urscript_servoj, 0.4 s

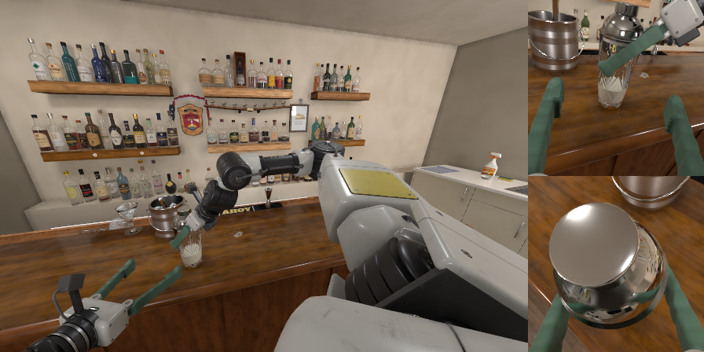R joints 133 65 -110 121 -60 -21 -42, 608 -392 122, 66 4 -75, 6 -100 0, 86. L joints 77 10 -74 98 -15 -21 -116, 548 -242 135, 36 -92 -17, -93 -36 0, 124. Torso joints 539. Camera 117 -80 518, 48 -82 -33, -86 -50 0
servoj([2.3204, 1.1357, -1.9232, 2.1052, -1.0480, -0.3733, -0.7394]) # right
rq_move(77) # right
servoj([1.3519, 0.1788, -1.2834, 1.7147, -0.2660, -0.3651, -2.0321]) # left
rq_move(0) # left
set_torso([0.539])

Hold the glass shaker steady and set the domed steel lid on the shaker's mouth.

servoj([2.3361, 1.1423, -1.9130, 2.1056, -1.0672, -0.3546, -0.7376]) # right
rq_move(132) # right
servoj([1.3515, 0.1789, -1.2837, 1.7162, -0.2657, -0.3666, -2.0323]) # left
